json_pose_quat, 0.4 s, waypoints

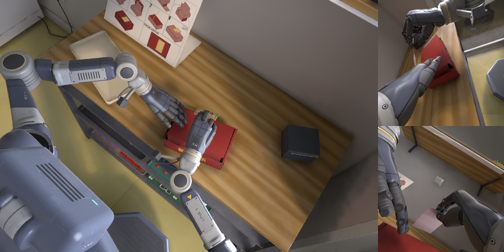R 545 22 995, 84 26 -47, 44 15 88, 0, tips 15 44 123, 24 52 125, 7 53 125, -10 43 56, -22 42 51. L 464 166 918, -9 2 -100, -40 92 5, 29, tips 56 -104 75, 27 -143 97, 4 -153 102, -18 -145 98, -40 -123 85. Base. Camera 104 -196 1889, 38 23 -89, 65 -76 8
{"right": {"position": [0.545, 0.022, 0.995], "rotation": [0.307, 0.504, 0.693, 0.414], "gripper": 0.000, "thumb": [0.015, 0.044, 0.123], "index": [0.024, 0.052, 0.125], "middle": [0.007, 0.053, 0.125], "ring": [-0.010, 0.043, 0.056], "little": [-0.022, 0.042, 0.051]}, "left": {"position": [0.464, 0.166, 0.918], "rotation": [0.040, 0.204, -0.978, -0.018], "gripper": 0.029, "thumb": [0.056, -0.104, 0.075], "index": [0.027, -0.143, 0.097], "middle": [0.004, -0.153, 0.102], "ring": [-0.018, -0.145, 0.098], "little": [-0.040, -0.123, 0.085]}, "base": [0.000, 0.000, 0.000]}

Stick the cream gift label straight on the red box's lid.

{"right": {"position": [0.539, 0.019, 0.992], "rotation": [0.309, 0.511, 0.687, 0.414], "thumb": [0.018, 0.071, 0.109], "index": [0.020, 0.037, 0.118], "middle": [0.004, 0.035, 0.113], "ring": [-0.011, 0.043, 0.056]}, "left": {"position": [0.449, 0.164, 0.891], "rotation": [0.041, 0.208, -0.977, -0.017], "middle": [0.005, -0.153, 0.102], "ring": [-0.018, -0.145, 0.097]}}
